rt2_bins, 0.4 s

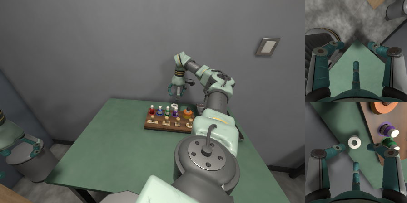R 267 -756 108, 0 1 -100, 57 82 1, 61, tips 0 -39 146, 34 19 146, -34 19 146. L 533 -41 183, 16 13 -98, 98 6 17, 67, tips 0 41 146, 36 -21 147, -36 -21 146. Base. Head -60 34. Camera 69 -81 534, 41 -71 -57, -87 -50 0

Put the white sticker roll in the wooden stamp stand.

0 130 126 83 127 128 123 145 128 128 128 128 128 128 128 128 128 128 128 128 128 128 128 135 128 128 128 128 128 128 128 128 128 128 128 128 128 128
